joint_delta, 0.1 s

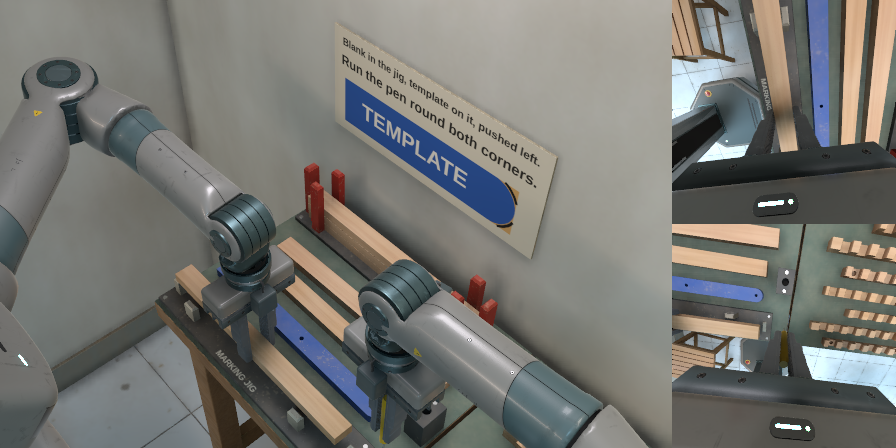R joints 95 26 -88 119 -83 91 -86, 481 -59 936, -2 0 -100, -1 -100 0, 12. L joints 97 46 -103 131 89 -81 -6, 460 200 866, 0 1 -100, 100 0 0, 33. Torso joints 633. Base. Camera 86 -416 1861, 46 52 -72, 75 -66 -1

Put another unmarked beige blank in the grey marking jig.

R500500500500500500500488 L497500498500496501500490 B500500500
